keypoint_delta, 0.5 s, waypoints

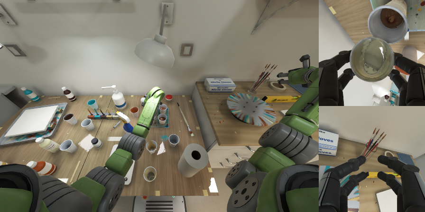R 699 326 513, 36 50 79, 88 -47 -10, 22, tips 18 -19 146, 18 19 146, -18 19 146, -18 -19 146. L -104 614 603, -35 76 54, -39 41 -83, 46, tips 19 31 146, 18 -31 147, -18 -29 146, -18 29 147. Base. Head 0 48. Camera 748, 0 75 67, 100 0 0

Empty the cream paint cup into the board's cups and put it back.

R500500500504498500496503501t500500500i500500500m500500500r500500500 L531518482458442539458454509t500496499i500507499m500506499r500494499 B500501500
